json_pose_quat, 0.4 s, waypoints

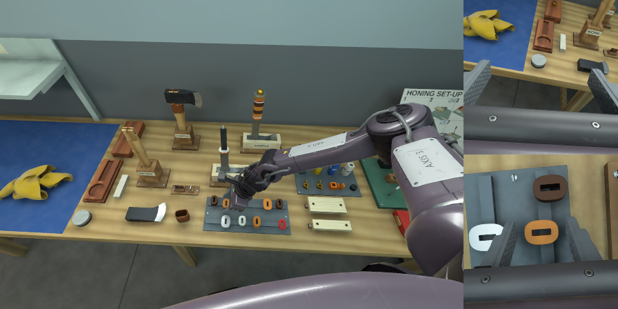R 462 -72 31, 12 44 -89, 96 -27 0, 54. L 265 542 305, 88 -24 -42, -22 -97 10, 110. Base. Head -13 52. Camera 127 -15 760, 60 -14 -79, -22 -97 0
{"right": {"position": [0.462, -0.072, 0.031], "rotation": [0.144, -0.773, -0.588, -0.189], "gripper": 0.054}, "left": {"position": [0.265, 0.542, 0.305], "rotation": [0.102, 0.840, -0.064, 0.529], "gripper": 0.110}, "base": [0.000, 0.000, 0.000], "head": [-0.226, 0.906]}

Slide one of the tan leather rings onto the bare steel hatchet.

{"right": {"position": [0.462, -0.072, 0.032], "rotation": [0.144, -0.773, -0.588, -0.190], "gripper": 0.030}}
